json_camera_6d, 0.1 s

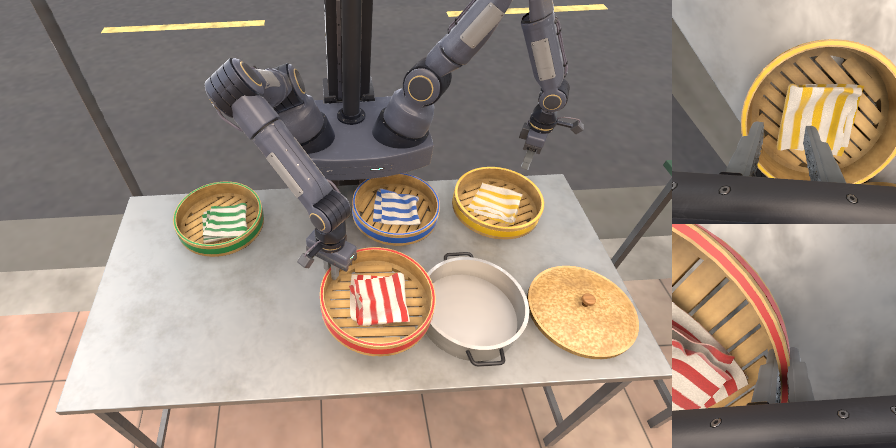R -9 120 1100, 2 65 76, -84 -40 37, 6. L 565 -188 1323, 2 65 76, -47 67 -57, 38. Base. Camera 1796, -2 -65 -76
{"right": {"position": [-0.009, 0.120, 1.100], "rotation": [-0.541, 0.643, -0.541, -0.841, -0.399, 0.366], "gripper": 0.006}, "left": {"position": [0.565, -0.188, 1.323], "rotation": [0.881, 0.347, -0.322, -0.473, 0.673, -0.569], "gripper": 0.038}, "base": [0.000, 0.000, 0.000]}

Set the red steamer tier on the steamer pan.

{"right": {"position": [0.015, 0.117, 1.101], "rotation": [-0.535, 0.649, -0.541, -0.844, -0.385, 0.373], "gripper": 0.000}, "left": {"position": [0.565, -0.188, 1.323], "rotation": [0.881, 0.347, -0.322, -0.473, 0.673, -0.569], "gripper": 0.038}, "base": [0.000, 0.000, 0.000]}
